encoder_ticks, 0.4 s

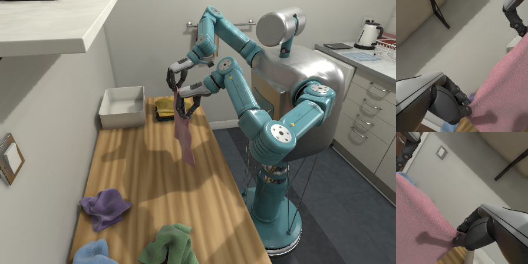R joints 140 37 -115 125 64 -63 89, 511 -108 332, 25 4 -97, 96 14 26, 0, tips 15 37 125, 21 48 125, 4 47 125. L joints 94 40 -63 126 51 -96 67, 508 122 333, 25 -3 -97, -96 13 -25, 0, tips 15 -33 123, 21 -46 124, 4 -43 123. Torso joints 276. Base. Camera 625 873 772, -18 -81 -56, -98 22 0
3641,2474,739,3467,2772,1326,3061,0,15,37,125,21,48,125,4,47,125,3121,2500,1330,3482,2627,960,2812,0,15,-33,123,21,-46,124,4,-43,123,276,0,0,2048

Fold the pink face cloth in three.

3641,2475,739,3467,2772,1327,3060,0,21,80,101,17,21,110,6,33,117,3121,2500,1330,3482,2627,960,2812,0,20,-70,104,17,-21,109,6,-34,117,276,0,0,2048
